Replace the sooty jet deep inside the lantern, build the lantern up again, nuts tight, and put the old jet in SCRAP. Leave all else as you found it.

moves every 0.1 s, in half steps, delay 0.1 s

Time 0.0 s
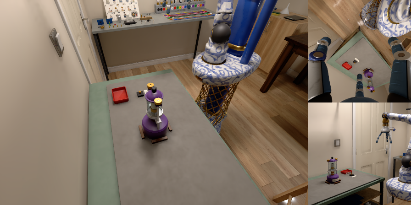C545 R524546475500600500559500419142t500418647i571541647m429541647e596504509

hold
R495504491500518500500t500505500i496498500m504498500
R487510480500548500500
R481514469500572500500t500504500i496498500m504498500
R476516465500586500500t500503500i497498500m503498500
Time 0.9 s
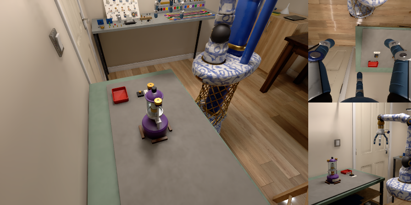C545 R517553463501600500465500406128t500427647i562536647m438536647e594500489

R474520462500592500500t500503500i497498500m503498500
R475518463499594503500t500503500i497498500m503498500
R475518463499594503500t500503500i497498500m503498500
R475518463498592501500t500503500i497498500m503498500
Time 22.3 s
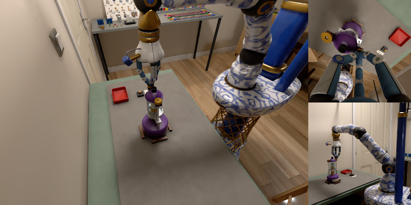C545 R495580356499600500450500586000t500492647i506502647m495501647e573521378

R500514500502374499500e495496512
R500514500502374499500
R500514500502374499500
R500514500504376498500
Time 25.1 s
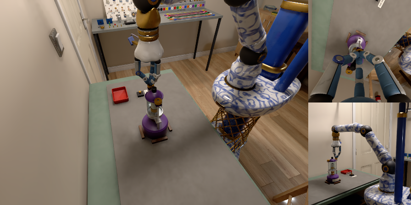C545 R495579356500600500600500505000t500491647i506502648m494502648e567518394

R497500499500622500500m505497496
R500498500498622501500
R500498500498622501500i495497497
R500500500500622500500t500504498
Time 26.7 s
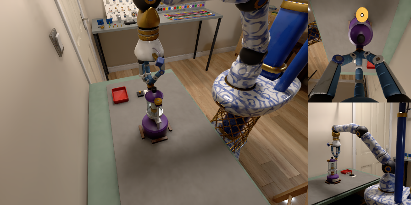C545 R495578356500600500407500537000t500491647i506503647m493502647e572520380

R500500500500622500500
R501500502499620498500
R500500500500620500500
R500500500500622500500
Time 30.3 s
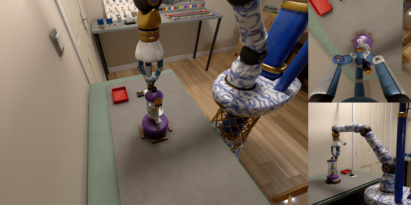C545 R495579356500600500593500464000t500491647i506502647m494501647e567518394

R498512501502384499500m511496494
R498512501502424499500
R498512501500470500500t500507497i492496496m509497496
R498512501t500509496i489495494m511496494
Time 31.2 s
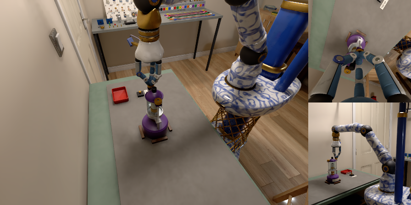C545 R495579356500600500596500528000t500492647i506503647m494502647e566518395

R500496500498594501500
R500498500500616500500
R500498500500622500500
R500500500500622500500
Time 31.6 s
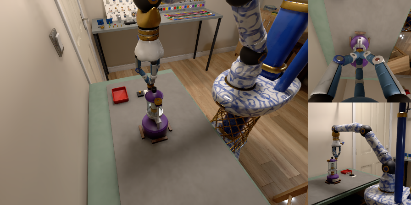C545 R494578356500600500593500462000t500492647i506503648m494502647e568518392

R500500500498622501500
R500500500498620501500t500505497i493496496m508497496
R500500500499622498500t500504498i494496497m507497497
R500500500499622498500m506497496
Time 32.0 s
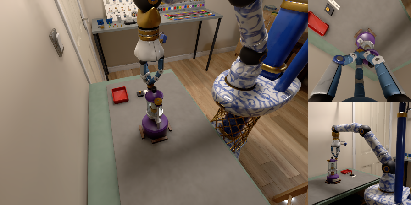C545 R495578356500600500529500404000t500492647i506503648m494502648e569518390

R500500500500622500500
R501500502498622501500e509502479
R500500500498622501500
R500500500499620498500
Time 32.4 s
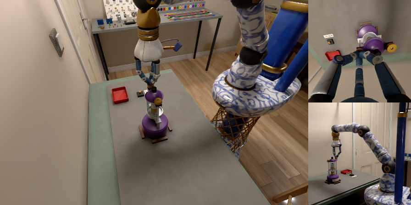C545 R494578356500600500442500418000t500492647i506503648m493502647e571519386

R500500500499622498500i494497496
R500500500500622500500m506497497
R500500500500620500500
R500500500498620501500
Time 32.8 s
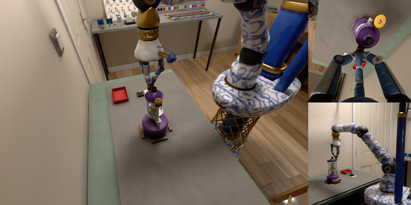C545 R495578356500600500400500494000t500492647i506503647m493503647e571520382

R501500502498622501500i495496497
R501500502500622500500
R500500500500622500500
R500500500500622500500e505508477
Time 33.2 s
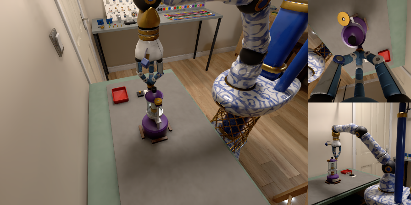C545 R494578356500600500433500574000t500492647i506503647m493503647e573521379

R500500500498622501500
R500500500498622501500
R500500500499622498500
R500500500499620498500
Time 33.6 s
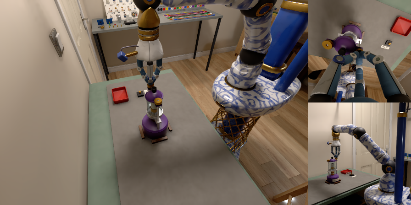C545 R495578356500600500516500599000t500492647i506503647m493503647e573523375

R500502500500612500500
R501508502500572500500
R500514500500528500500
R500514500
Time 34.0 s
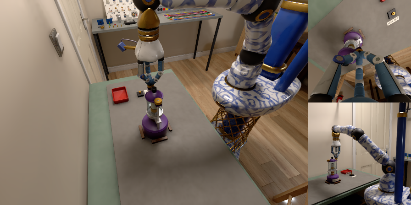C545 R495579356500600500573500569000t500492647i506503647m493502647e574524373

R499514498500492500500t500507496i491495494m510495494
R499516498502450499500t500508496i490495494
R499514498502406499500m511495494e499498507
R499514498502384499500
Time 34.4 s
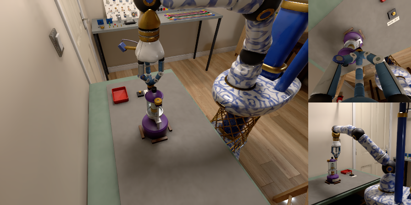C545 R495579356499600500556500583000t500492647i506503647m494502647e574523374

R500514500502378499500t500508496i490494494
R500514500502378499500
R500514500502380499500i489494494
R500514500502378499500
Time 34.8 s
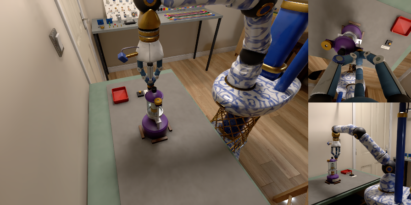C545 R495579356499600500473500596000t500492647i506503647m494502647e573521378

R500514500502378499500
R500514500502380499500
R500514500502380499500
R501512502502378499500
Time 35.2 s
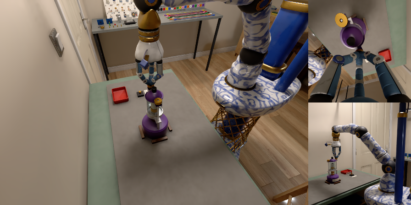C545 R495579356499600500409499542000t500492647i506503647m494502647e572519382

R501512502504378498500
R498512501504378498500
R498512501502380499500e494498510
R499512503502380499500m511495494e496496509
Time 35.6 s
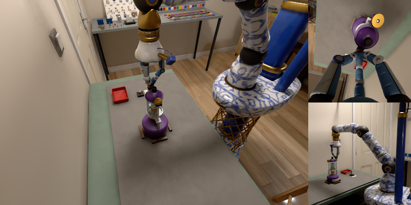C545 R495579356500600500410500457000t500492647i506503647m494502647e571519385

R499512503502380499500e495498512
R499512503502378499500
R498512501502380499500
R498512501503380501500
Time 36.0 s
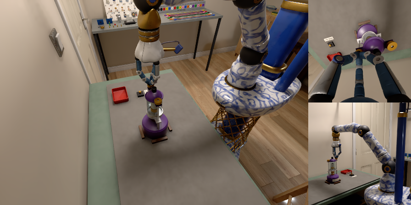C545 R495579356500600499474499403000t500492647i505503647m494502647e570518388

R498512501503378501500
R498512501503378501500
R496512502502378499500
R496512502502378499500
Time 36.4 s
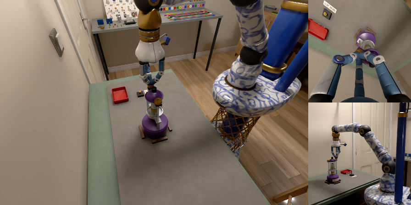C545 R495579356499600500557500418000t500492647i505503647m494502647e569518391

R498512501502388499500
R498512501503428501500
hold
R497512499500494500500
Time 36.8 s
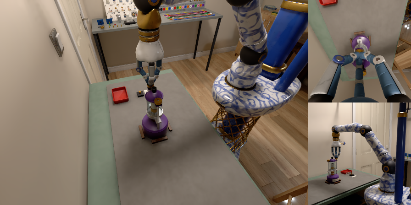C545 R495579356500600500595500468000t500492647i505503647m494502647e568518393

hold
hold
R498502501i490494495m511495495
R498494501502504499500t500502498i496498497m505499497
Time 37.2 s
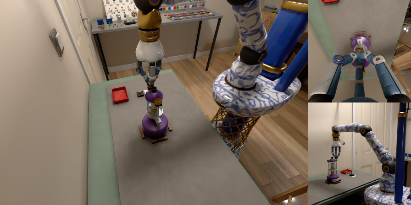C545 R495579356500600500595500468000t500492647i505503647m494502647e568518393

R498492501500534500500t500492499i507504499m494505499
R500494500498566501500t500487499i514508499m487509499
R500498500498582501500t500486500i514508500m486509500
R500500500500584500500t500491501i510506501m490506501
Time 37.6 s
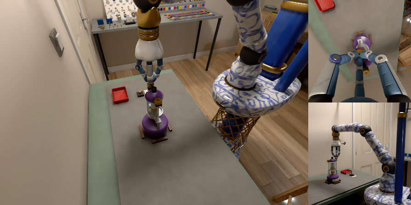C545 R495578356500600500580500440016t500483646i513507646m487508646e568518392

R500500500499586498500
R500500500499582498500
R500502500500550500500
R500506500500518500500
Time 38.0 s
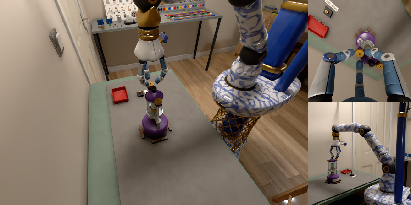C545 R495578356500600500533500405031t500476647i520511647m480512647e569518390

R501510502
R499514503500500500500
R500514500
R500512500
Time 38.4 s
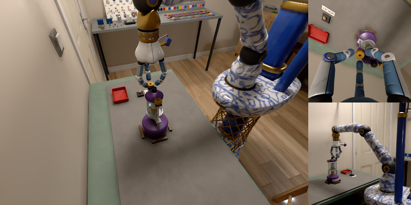C545 R495581356500600500529500404031t500476647i520512647m480512647e569518390

hold
R500502500
hold
hold
Rt500503500i498499500m502499500
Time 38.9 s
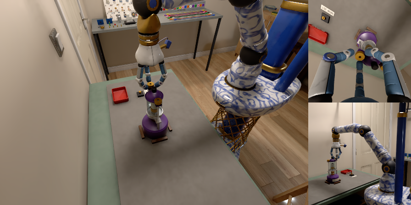C545 R495582356500600500530500404031t500476647i520512647m480512647e569518390

Rt500505500i496498500m504498500
R502500499t500505500i496498500
Rt500505500i496498500m504498500
Rt500505500i496497500m504497500
Rt500501500i498499500m501500500
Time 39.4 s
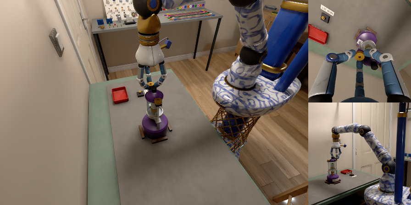C545 R495582356500600500530500404021t500482647i516509647m483510647e569518390

Rt500505497i494496496m507496496
Rt500510495i488493493m513493493
Rt500512494i486492492m515491492
R500496500m514492493
R500494500m513492493
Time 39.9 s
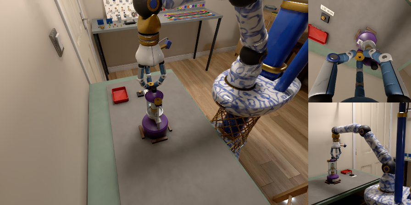C545 R495582356500600500530500404019t500483646i515509646m485509646e569518390

R500494500
R500494500
hold
hold
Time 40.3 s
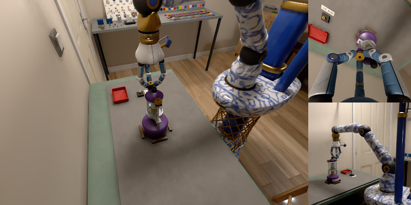C545 R495581356500600500530500404019t500483646i515509646m485509646e569518390

hold
R500488500
R500476500
R500468500
R501468502
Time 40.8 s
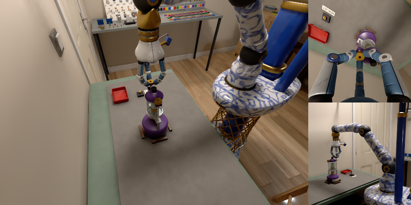C545 R495577356500600500530500404019t500483646i515509646m485509646e569518390

R508476502500502500500
R521488505500506500500
R540504510500510500500
R556520515500512500500
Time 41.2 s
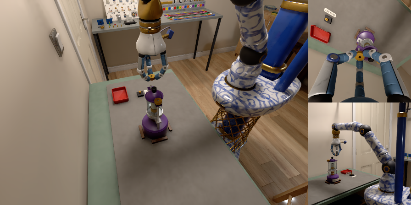C545 R498574357500600500527500404019t500483646i515509646m485509646e573514392

R570538519500516500500i486492492m514491492
R576556518500520500500t500513494i484491491m516490491
R573568517499520498500
R568576515499520498500i485491492m516491491
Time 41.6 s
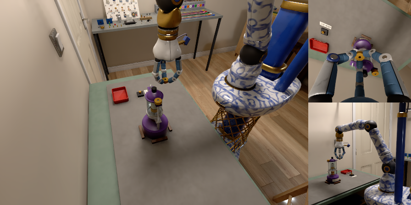C545 R512583361499600500514500401018t500483646i515509646m484509646e586507397

R561584515502522499500
R552588512502522499500
R542592509499520498500
R534596509499520498500e495506482
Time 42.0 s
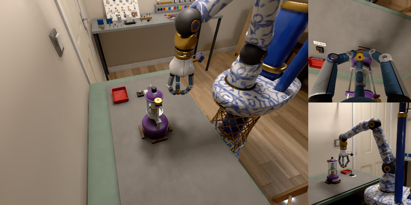C545 R525602364500600500499500400018t500483646i515509646m485509646e590505399

R526596506500520500500
R521594505500520500500
R511586503500518500500
R505570502500514500500
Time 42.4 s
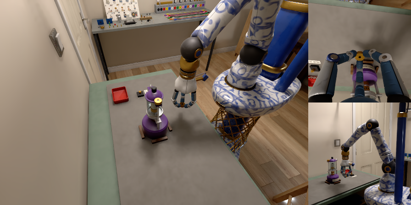C545 R530622365500600500484500401018t500483646i515509646m485509646e585508393

R503548501500508500500
R503530501500504500500
R500514500
hold
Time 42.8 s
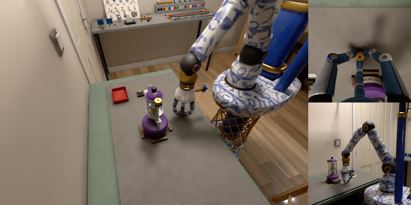C545 R530632365500600500478501402018t500483646i515509646m485509646e582511390

hold
hold
R500500500
R500504500
R500506500
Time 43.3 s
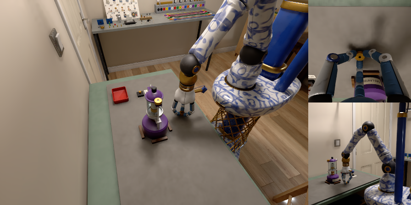C545 R530632365500600500478500402018t500483646i515509646m485509646e582511390

R500508500
R500506500
R500504500
hold
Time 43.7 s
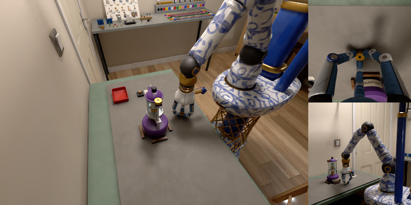C545 R530634365500600500478500402018t500483646i515509646m485509646e581511389

hold
Rt500509496i488493494m512493494
Rt500503499i496498498m504497498
Rt500499500i501500500m499500500
Rt500499500i501501500m499501500
R500502500t500498500i501501500m499501500
Rt500498500i502501500m498501500
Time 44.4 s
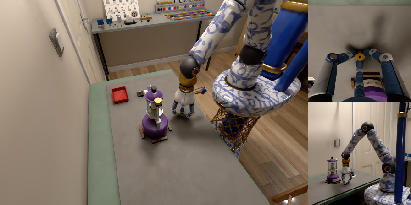C545 R530634365500600500478500402022t500481647i517510646m483510647e581511389

Rt500495500i504502500m496502500
hold
hold
Rt500498500
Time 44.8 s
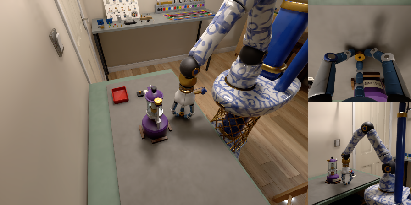C545 R530634365500600500478500402031t500477647i520512646m479512647e581511389

Rt500499500
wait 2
R501484502
R501464502500506500500
R500438500500532500500
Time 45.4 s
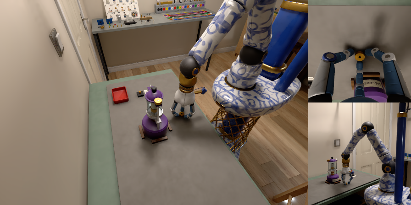C545 R530632365500600500478500403032t500476647i521512646m479512647e583510391

R496418497500558500500
R495404496499576498500
R492398493499584498500
R486396487500588500500
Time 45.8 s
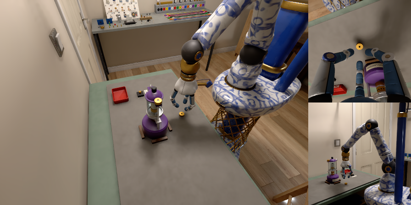C545 R530614365500600500438500422032t500476647i521512646m479512647e592505395

R483396482500588500500
R477400474499588498500
R469406469499588498500
R460414460500588500500
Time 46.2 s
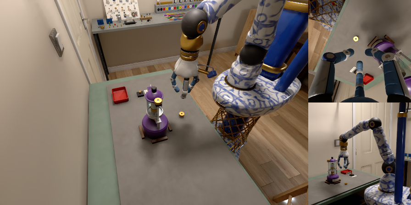C545 R525592360500600500403500475032t500476647i521512646m479512647e594504395

R451420452500588500500
R441434443500586500500
R435450435499586498500
R434472434500582500500
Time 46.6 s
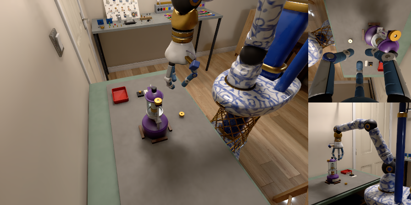C545 R515576349500600500407500538032t500476647i521512646m479512647e586511384

R437490434498576501500
R448508447498562501500
R462518464498546501500
R478520480500528500500
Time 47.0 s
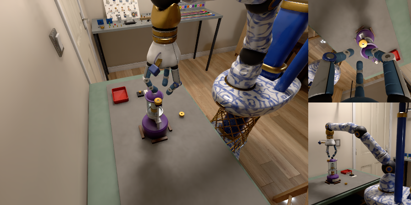C545 R503575337500600500438500578032t500476647i521512646m479512647e574523374

R493518492498512501500
R499510498
hold
hold
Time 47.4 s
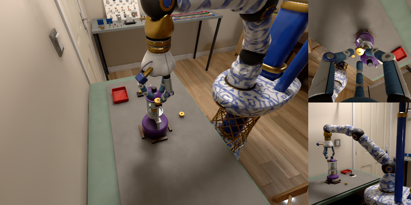C545 R501577335500600500445500583032t500476647i521512646m479512647e573524373

R500502500t500503500i498499500m502499500
R500502500t500505500i496498500m504497500
R500502500t500505500
Rt500505500i496498500m504497500
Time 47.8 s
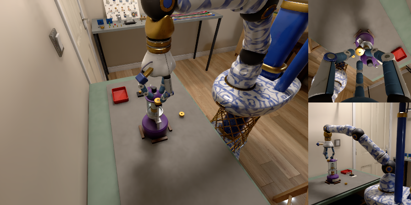C545 R501578335500600500445500583026t500479647i519511646m481511647e573524373

R500502500t500505500i496498500m505498500
Rt500505500i496498500m505498500
R500502500t500505500i496497500m505498500
R500502500t500505500i496497500m505497500
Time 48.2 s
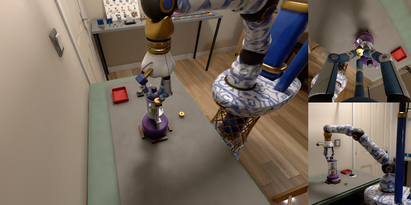C545 R501578335500600500445500583015t500485647i514509647m486508647e573524373

R500502500t500505500i496497500m505497500
R500504500t500505500i496498500m505497500
Rt500505500i495498500m505497500
R500504500t500505500i495498500m505497500
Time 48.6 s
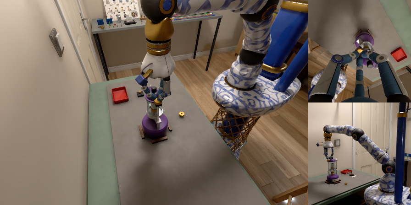C545 R501579335500600500445500583003t500491647i510506647m492505647e573524373

R500512500i495497500
R500518500t500503499i498498499m503498498e504504491
R500516500t500506497i494496496m507495496e504502491
R499516498502500499500t500509495i490494494m510493494
